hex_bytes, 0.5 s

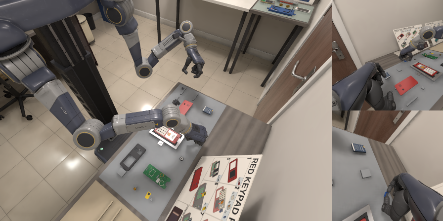R 124 711 324, 1 100 -9, 100 -1 4, 4, tips 17 33 107, 18 59 108, 7 44 68, -10 40 60, -21 40 55. L 112 600 625, -25 85 -47, -67 20 71, 27, tips 16 -18 107, 16 -76 107, 6 -43 74, -10 -41 66, -21 -40 60. Base. Camera 736, -1 82 57, 100 2 0

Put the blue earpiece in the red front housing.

82F6716F37327933A7FFF8008008008008008008018077CC80280C7E17F38167CF800800800800800800B6B800800800800800800800800800800800800800800800800800800
